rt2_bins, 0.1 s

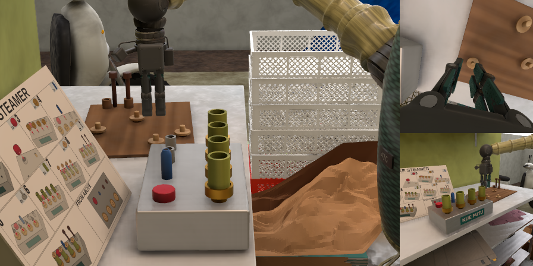R 618 -309 113, -1 1 -100, -10 -100 -1, 27. Camera 733 1112 581, -14 -92 -35, -99 16 -2

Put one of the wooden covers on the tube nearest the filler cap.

0 130 123 120 128 128 128 194
